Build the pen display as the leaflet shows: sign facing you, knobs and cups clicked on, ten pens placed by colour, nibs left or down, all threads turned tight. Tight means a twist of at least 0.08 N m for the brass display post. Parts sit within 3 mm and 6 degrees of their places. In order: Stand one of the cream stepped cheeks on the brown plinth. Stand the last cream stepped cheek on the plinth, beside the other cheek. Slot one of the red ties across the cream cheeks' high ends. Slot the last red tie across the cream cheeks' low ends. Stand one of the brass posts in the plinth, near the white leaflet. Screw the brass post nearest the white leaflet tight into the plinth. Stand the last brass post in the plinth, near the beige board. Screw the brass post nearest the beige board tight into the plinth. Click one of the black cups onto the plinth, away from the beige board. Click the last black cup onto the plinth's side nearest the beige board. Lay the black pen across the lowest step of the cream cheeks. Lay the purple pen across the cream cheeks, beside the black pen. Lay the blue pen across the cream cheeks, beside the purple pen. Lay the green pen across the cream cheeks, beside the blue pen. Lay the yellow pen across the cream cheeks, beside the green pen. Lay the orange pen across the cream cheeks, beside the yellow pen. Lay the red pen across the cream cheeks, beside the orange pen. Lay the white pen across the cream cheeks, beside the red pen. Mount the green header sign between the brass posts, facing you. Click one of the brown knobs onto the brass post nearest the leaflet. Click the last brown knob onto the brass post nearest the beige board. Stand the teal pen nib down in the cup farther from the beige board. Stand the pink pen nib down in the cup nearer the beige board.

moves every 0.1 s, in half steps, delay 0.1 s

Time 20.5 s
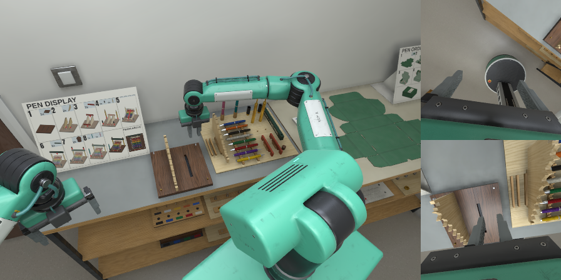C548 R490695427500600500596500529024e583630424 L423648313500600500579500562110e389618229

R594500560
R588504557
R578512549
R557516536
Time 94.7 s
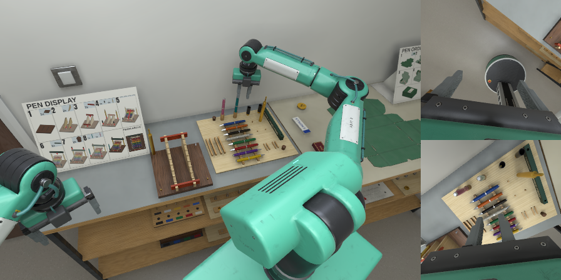C548 R544678471500600500600500496029e619629417 L423648313500600500579500562110e390618229

R598504544502466498500
R594508541502468500500
R583514535500472500500
R567518527500478500500
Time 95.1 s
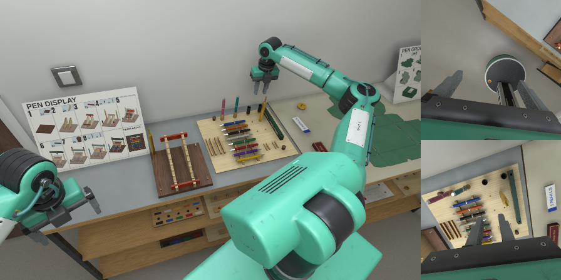C548 R564680480500600500598500520029e628632413 L423648313500600500579500562110e390618229

R543522516500486498500
R520522507502494498500
R504514500502498500500
hold
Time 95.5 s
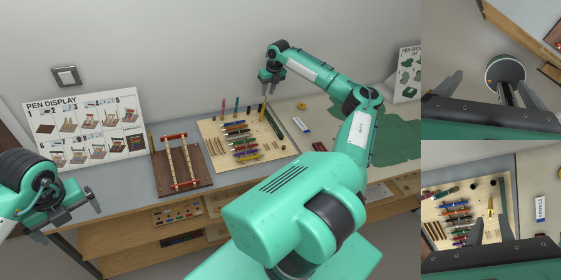C548 R572685484500600500596500529029e631634412 L423648313500600500579500562110e390618229

hold
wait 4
R498496496
hold
R498498496
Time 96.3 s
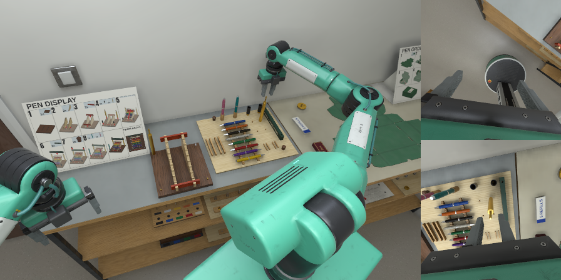C548 R572685484500600500596500529029e632635412 L423648313500600500579500562110e390618229

hold
hold
R500518498e496498502
R500540498
R500558498
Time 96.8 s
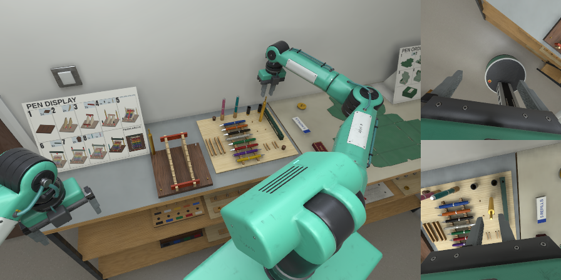C548 R571685484500600500596500529029e632635412 L423648313500600500579500562110e390618229

R500562498
R500554498
R500540496
R500522496
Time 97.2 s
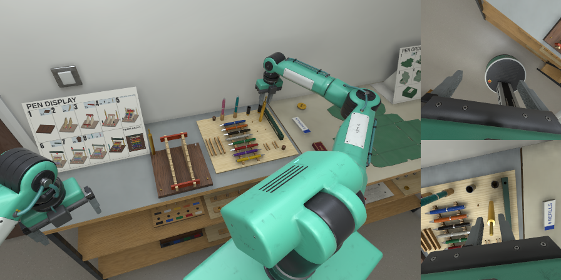C548 R571698484500600500596500529029e632638412 L423648313500600500579500562110e390618229

R502508498500500500470
R500500498
hold
hold
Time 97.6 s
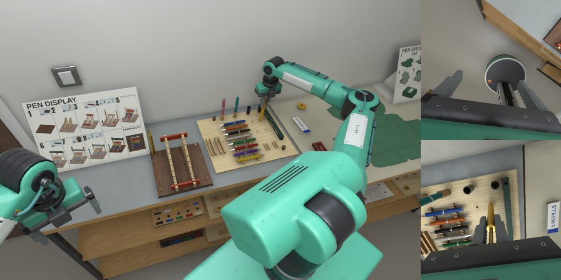C548 R572702484500600500596500529015e632639412 L423648313500600500579500562110e390618229

R500494498
R498476496500498500500
R490454492500494500500
R461446475500478500500e486482507
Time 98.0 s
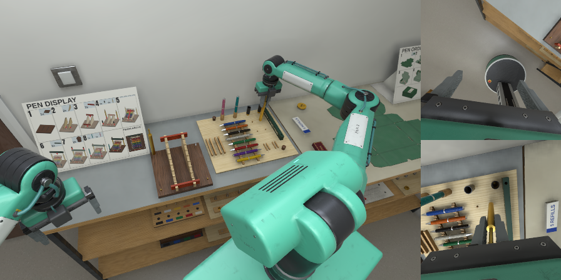C548 R571701484500600500596500529015e632639412 L423648313500600500579500562110e390618229

R432452459500462500500e476476511
R414464451500454500500
R412474449500452500500
R412480449500452500500
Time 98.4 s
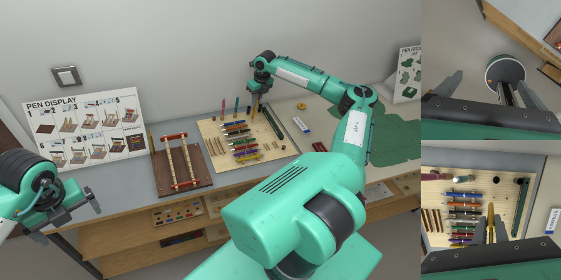C548 R557691476501600500584500554015e628635414 L423648313500600500579500562110e390618229

R412482449500452500500
R412486449500452500500e453490520
R412490449500452500500e447484520
R412490449500450502500
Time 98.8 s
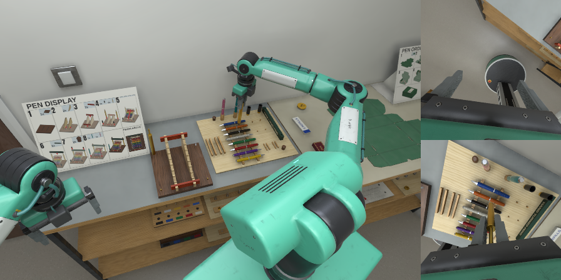C548 R539689465501600500560499580015e620633417 L423648313500600500579500562110e390618229

R412492449500450502500
R412494449500452500500
R412496449500452500500e429492519
R412496451500452500500e431490515
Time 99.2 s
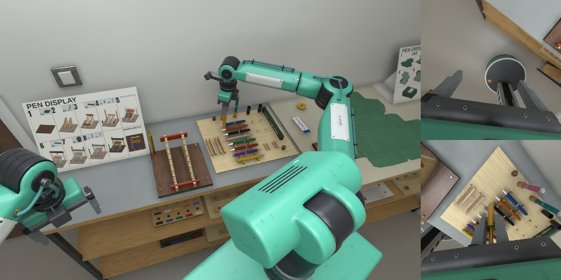C548 R520688455501600500528500596015e609631421 L423648313500600500579500562110e390618229

R414498451500452500500e428492513
R414504451500452500500e428496511
R416508451500452500500
R426512457500458500500
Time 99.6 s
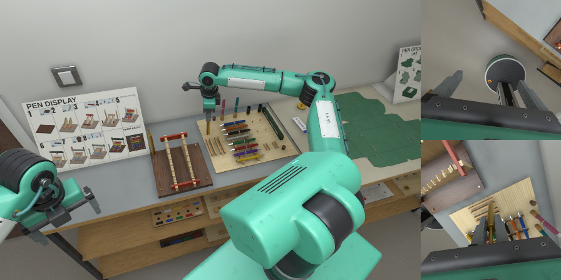C548 R502689445501600500493500600015e595629423 L423648313500600500579500562110e390618229

R441518464500466500500
R463522477500478502500
R484524489500490502500
R498514496
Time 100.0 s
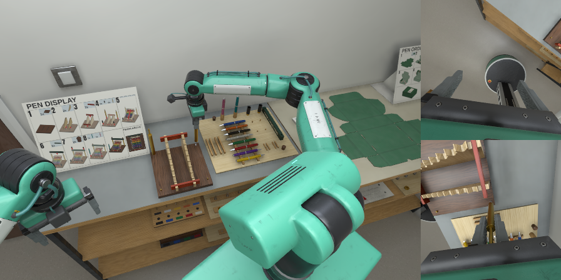C548 R491694438501600500472500596015e583631424 L423648312500600500579500562110e390618229

R502504498
hold
hold
hold
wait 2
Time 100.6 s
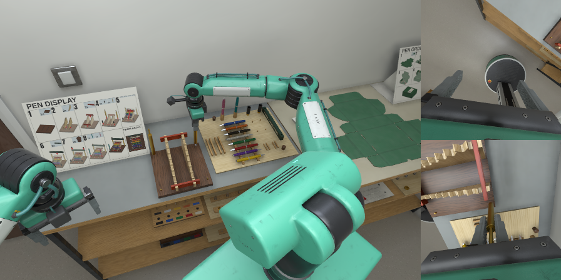C548 R490695438500600500471500596015e583632425 L423648312500600500579500562110e390618229

R504498500
hold
hold
R502496498
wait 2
R502498498
R502500498
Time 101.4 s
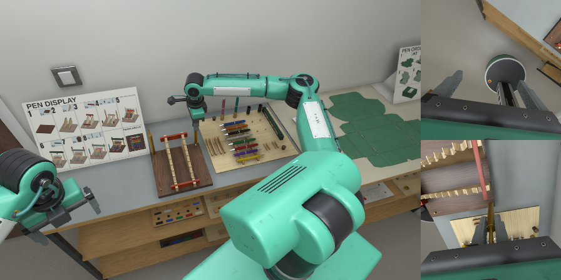C548 R491695438500600500471500596015e583633425 L423648312500600500579500562110e390618229

R502502498
R502504498
R502504498
R502506498
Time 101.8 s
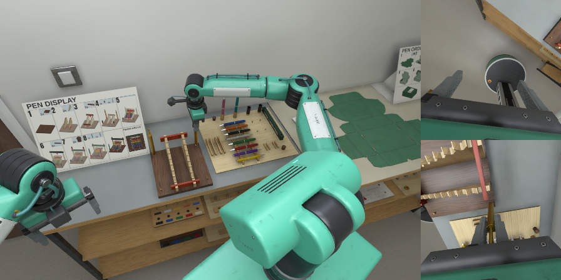C548 R491696438500600500471500596015e583633425 L423648313500600500579500562110e390618229

R502506498
R502508498
R502508498
R502504500e492500500
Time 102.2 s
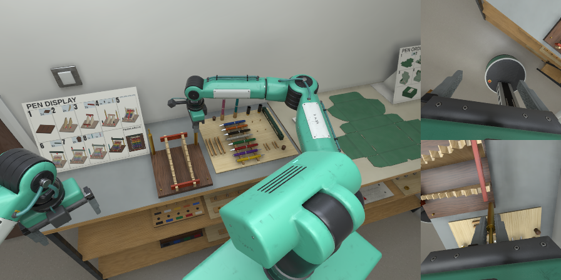C548 R491699438500600500471500596015e583634425 L423648313500600500579500562110e390618229

R502496498e496502500
hold
hold
hold
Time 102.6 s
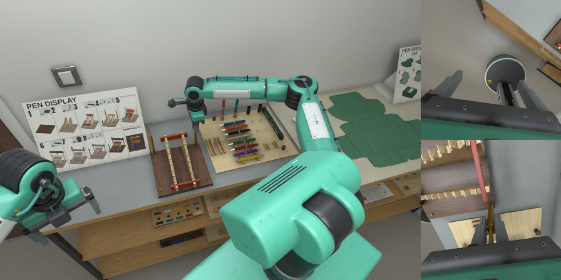C548 R491699438500600500471500596015e583634425 L423648313500600500579500562110e390618229

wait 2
R502496498500544500500
R502496498500590500500
R502496498500610500500e490496500
R502496496500612500500
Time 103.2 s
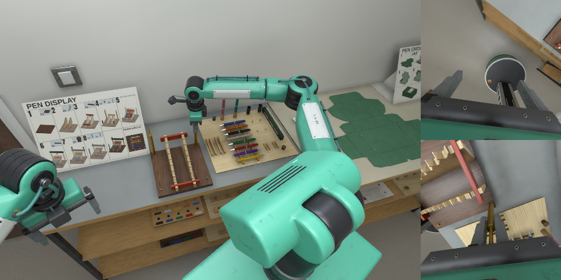C548 R491699438500600500502500600015e583635425 L423648313500600500579500562110e390618229

R502496496500612500500e494490498
R502496496500610500500
R500496496500612500500
R500496494500612500500e490496500
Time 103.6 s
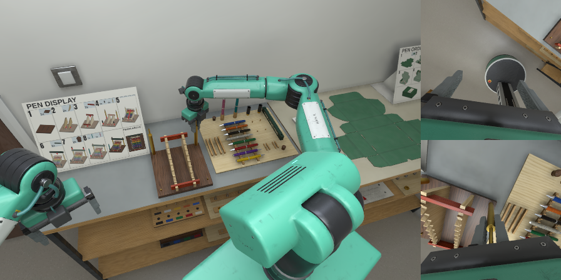C548 R491699439501600500574500567015e583633425 L423648313500600500579500562110e390618229

R500496494500612500500
R500496494500612500500e494488498
R500496494500612500500
R498496494500612500500
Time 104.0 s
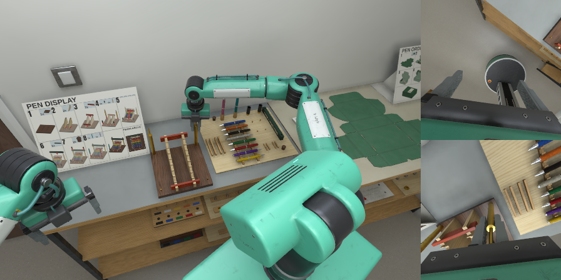C548 R491699439501600500600499492015e583631424 L423648313500600500579500562110e390618229

R498496494500610500500e490496500
R498496494500610500500e492488498
R496496494500610500500
R496498496500606500510
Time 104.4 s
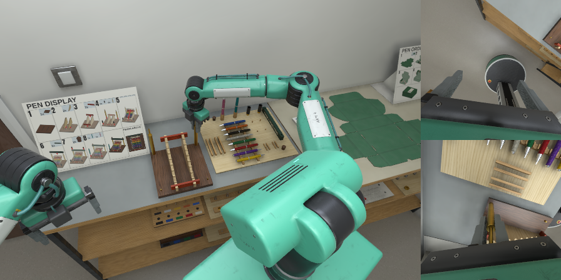C548 R491699439501600500563499422015e582630424 L423648313500600500579500562110e390618229

R496498496500566500508
R498498496500526500500
hold
R504498500500492500500e494498500
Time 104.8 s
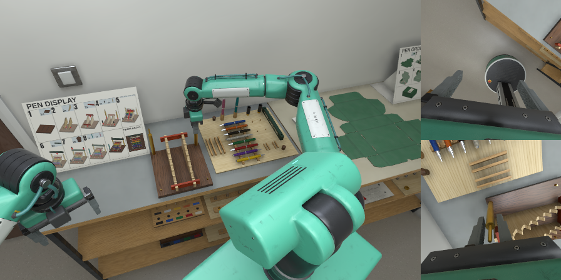C548 R491699438501600500518500402023e582629424 L423648312500600500579500562110e390618229

R504498500500454500500e496500500
R502498500500414502500
R502498498500390500500e498506500
R502498498500388500500
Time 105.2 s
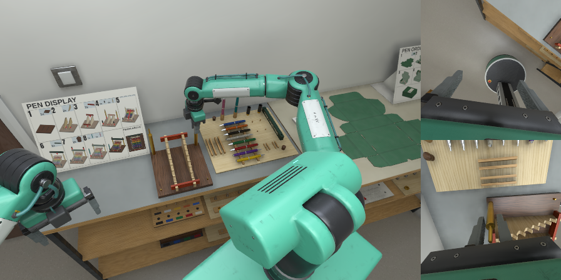C548 R491699438501600500539500408023e582630424 L423648312500600500579500562110e390618229

R500498498500386500500
R502500500500386500500e496512502
R502500500500386500500
R502498498500388500500e498504500
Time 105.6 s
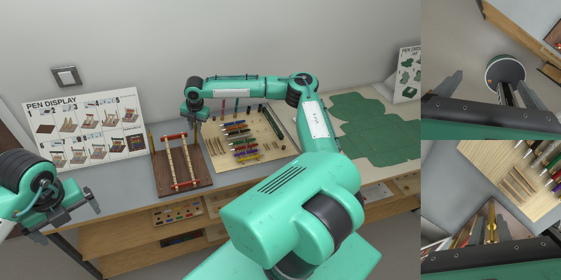C548 R491699438501600500597499475023e582631424 L423648312500600500579500562110e390618229

R502498498500388500500
R502496498500386500500
R502498500500386500500e494510502
R502500500500386500500
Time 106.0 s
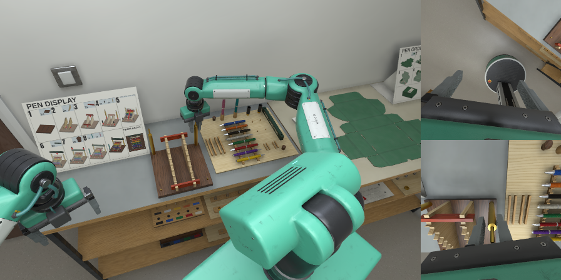C548 R491699438501600500590500545023e583633425 L423648312500600500579500562110e390618229

R502500498500386500500e496502500
R502500498500388500500
R500496498500388500500
R502496498500386500500e498504500
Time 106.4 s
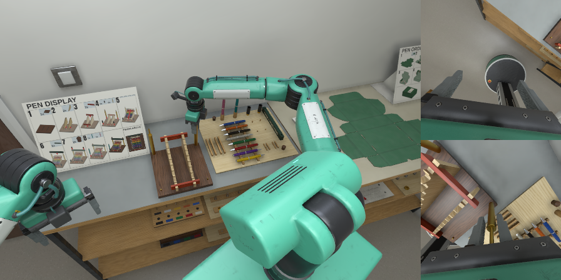C548 R491699438501600500518500598023e583634425 L423648312500600500579500562110e390618229

R502498500500386500500
R502498500500386500500
R502500498500388500500e498504500
R502500498500388502500
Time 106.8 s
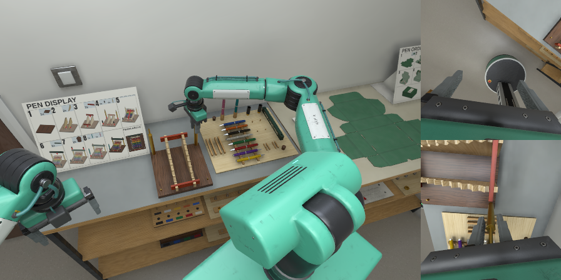C548 R491699438501600499440501580023e583635425 L423648312500600500579500562110e390618229

R502498498500386502500
R502498498500386500500e496504500
R502498500502386500500
R500496500500388500500
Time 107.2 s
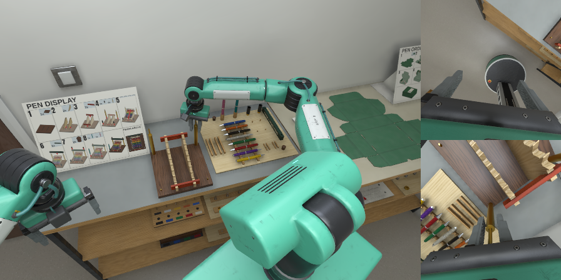C548 R491699438501600499401501510023e583636425 L423648312500600500579500562110e390618229

R502498498500388500500e498504500
R502498498500386502500
R502498498500386500500
R502498500500394500500e496504500
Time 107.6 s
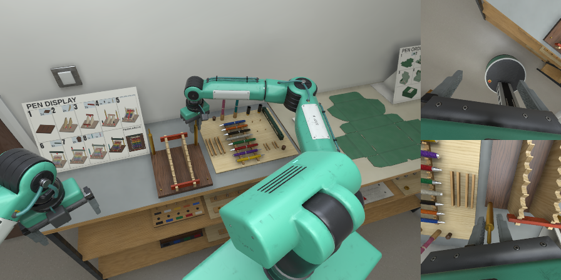C548 R491699438501600500425500434023e583637425 L423648312500600500579500562110e390618229

R502500500500434500500
R502498500500474500500
hold
hold
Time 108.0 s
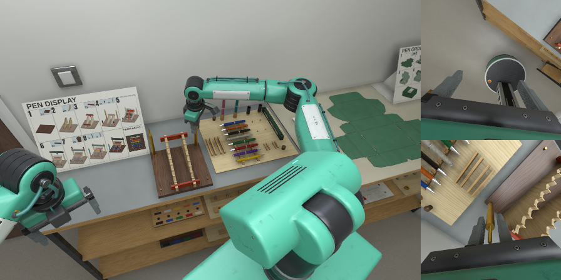C548 R491699438501600500466500406023e583637425 L423648312500600500579500562110e390618229

R502500498500502502476
hold
hold
hold
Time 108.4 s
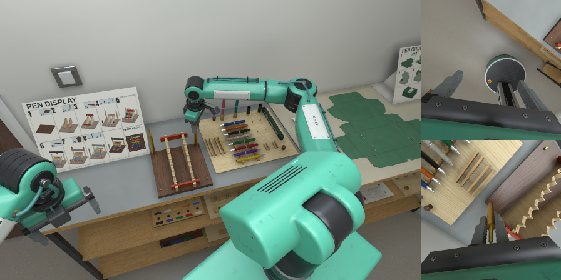C548 R491699439500600500466500406015e583637425 L423648313500600500579500562110e390618229

R502498496500508500500
R502498496500546500500
R502498496500586500500
R502498496500608500500e490496500
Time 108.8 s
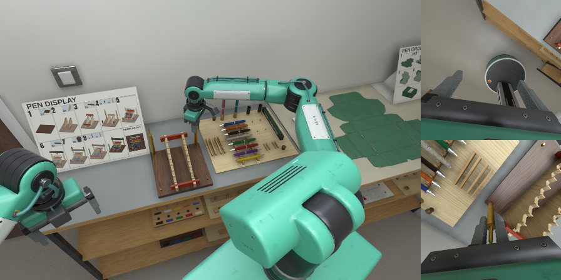C548 R491699439500600500454500411015e583637425 L423648313500600500579500562110e390618229

R500498496500616500500
R500498496500616500500e490496500
R500498494500614500500
R500498494500614500500e492496500
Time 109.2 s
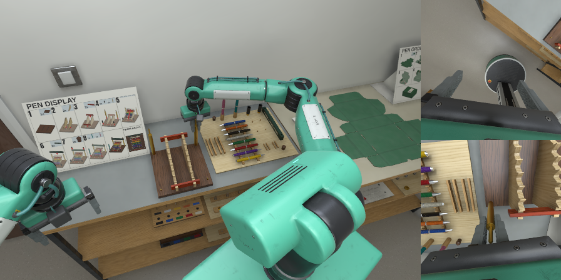C548 R491699439501600500404501471015e583637425 L423648313500600500579500562110e390618229

R500498494500616500500
R498498494500616500500e494492498
R498498494500616500500
R498498494500614500500
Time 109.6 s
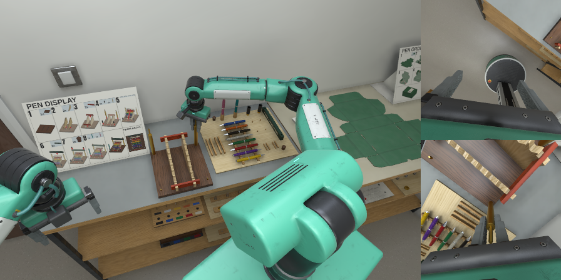C548 R491699439501600500414501550015e583636425 L423648313500600500579500562110e390618229

R498498494500612500500e492496500
R496498496500616500500
R496498496500616500500e490494500
R496498496500614502500
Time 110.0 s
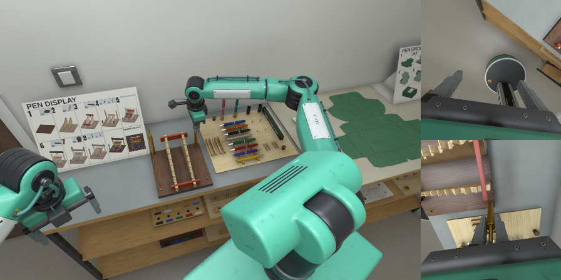C548 R492699439501600500478500598015e583635425 L423648313500600500579500562110e390618229

R496498496500614502500e496490498
R496498498500616500500
R496498498500616500500
R496498498500614500500e492498500
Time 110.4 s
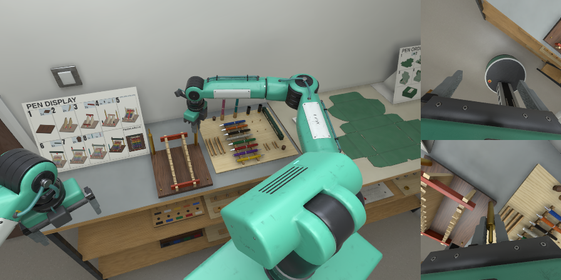C548 R491699438501600500548500588015e583633425 L423648312500600500579500562110e390618229

R496498498502616500500
R496498500502616500500e496490498
R498498500500614500500
R498498500502616500500
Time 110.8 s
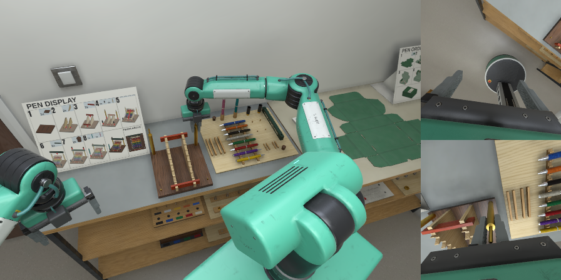C548 R491699438501600499599499515015e582632424 L423648312500600500579500562110e390618229

R498498500502616500500e496490498
R498498500500614500500
R500498500500614500500
R500498498500616500500e496490498
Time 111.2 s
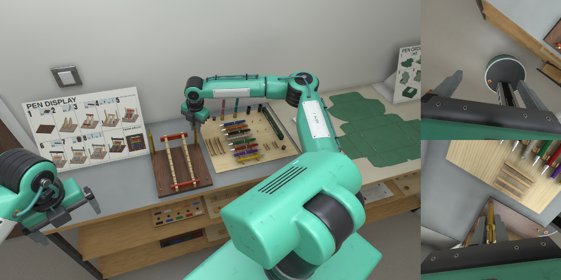C548 R491699438501600500578499437015e582631424 L423648312500600500579500562110e390618229

R500498498500608500510
R500498498500568500509
R502498500500528500500
hold
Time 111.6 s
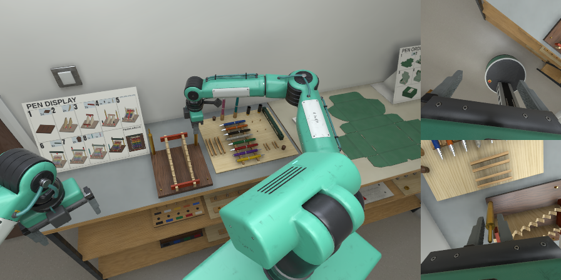C548 R491699438501600499519499402024e582629424 L423648312500600500579500562110e390618229

R502498498500492500500
R502498498500452500500
R502498498500412500500e494508502
R502498500500392500500
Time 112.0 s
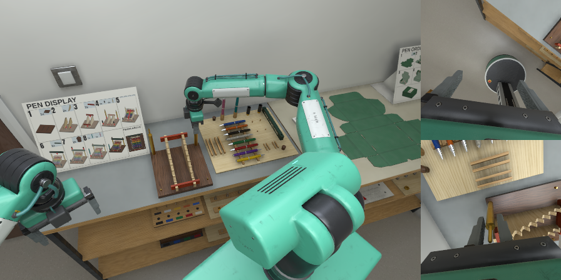C548 R491699438501600499522499402024e582630424 L423648312500600500579500562110e390618229

R502498500500388502500e498504500
R502500498500388500500
R502498498500386500500
R502498498500386500500e496512502
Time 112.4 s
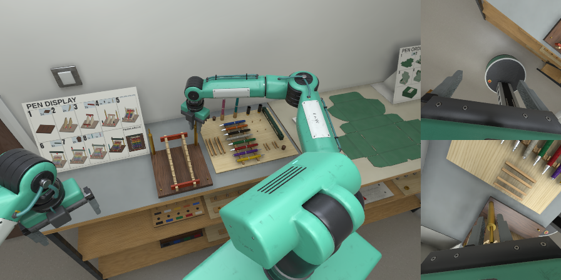C548 R491699438501600500589499454024e582631424 L423648312500600500579500562110e390618229

R502498500500386500500
R502498500500386500500e498502500
R502500498500388500500
R502498498500388500500
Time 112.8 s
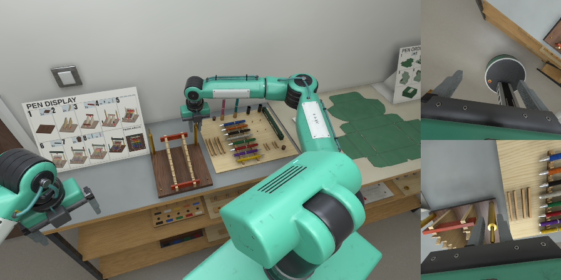C548 R491699438501600500597499525024e582632425 L423648312500600500579500562110e390618229

R502498498500386500500e496506500
R502498500500386500500
R500496498500386500500
R502500498500388500500e494510502
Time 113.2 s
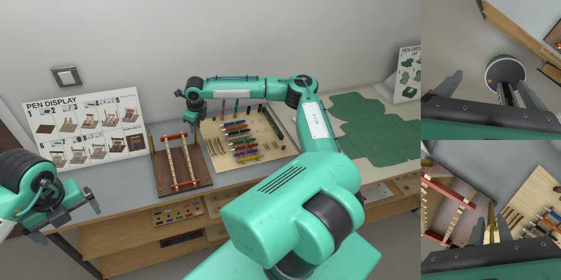C548 R491699438501600500548500588024e583634425 L423648312500600500579500562110e390618229

R502500500500388500500
R502498500500388500500e496504500
R502500498500386500500
R500496498500386500500e494506500
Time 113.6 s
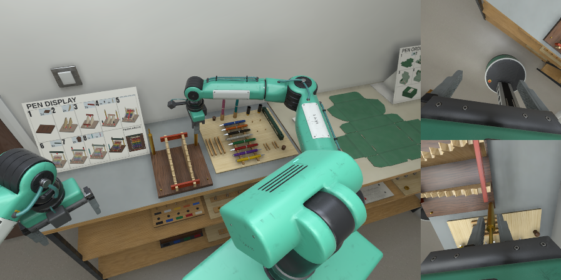C548 R491699438501600500459501591024e583635425 L423648312500600500579500562110e390618229

R502498498500386500500
R502498498500388500500e498504500
R504498498500388500500
R502498500500386502500e498500500
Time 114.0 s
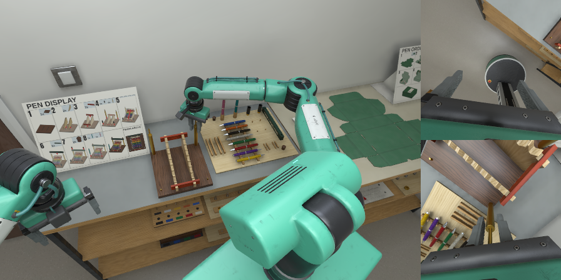C548 R491699438501600500405501532024e583636425 L423648312500600500579500562110e390618229

R502500500500386502500
R502498498500388500500
R502498498500388500500e496504500
R500498498500386500500
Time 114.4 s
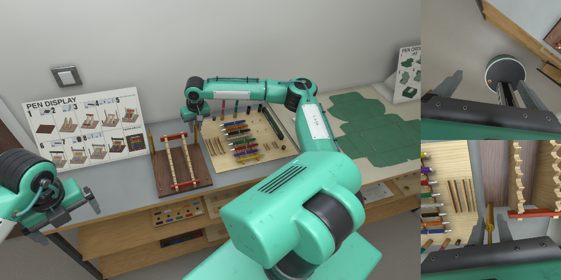C548 R491699438501600500412500452024e583637425 L423648312500600500579500562110e390618229

R502498500500394500500
R502498498500432500500
R502498500500474500500
hold
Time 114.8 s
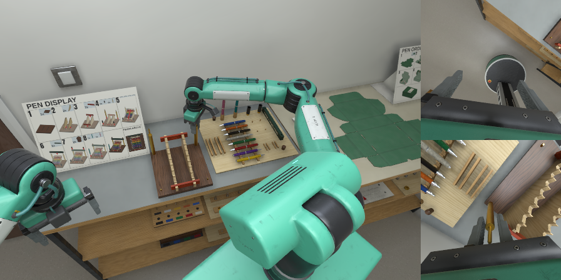C548 R491699438501600500463500407024e583638425 L423648312500600500579500562110e390618229

hold
R502498498500502502476
hold
R502498496500500500500
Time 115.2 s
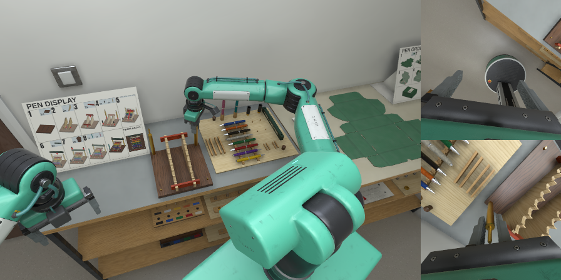C548 R491699439501600500465500406015e583638425 L423648312500600500579500562110e390618229

hold
R502498496500508500500
R502498496500546500500e492496500
R502500496500586500500
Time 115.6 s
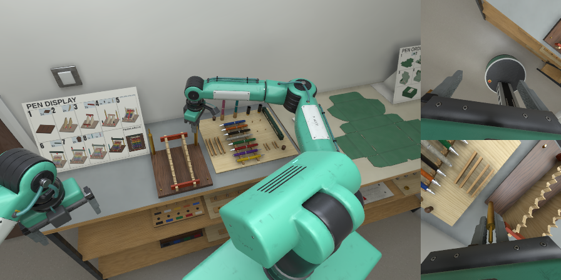C548 R491699439501600500460500408015e583638425 L423648313500600500579500562110e390618229

R502500496500608500500e492496500
R500498496500614500500
R500500494500614500500e492498500
R500500494500614500500
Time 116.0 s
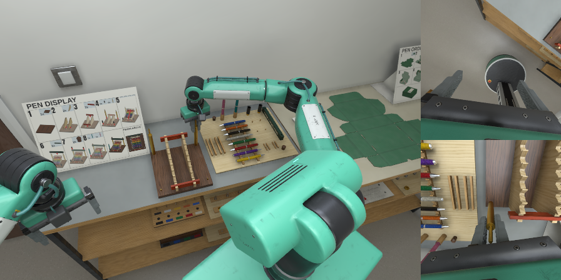C548 R491699439501600500412501452015e583637425 L423648313500600500579500562110e390618229

R500500494500616500500e496492498
R500500494500616500500
R498498494500616500500
R498498494500612500500e492494500
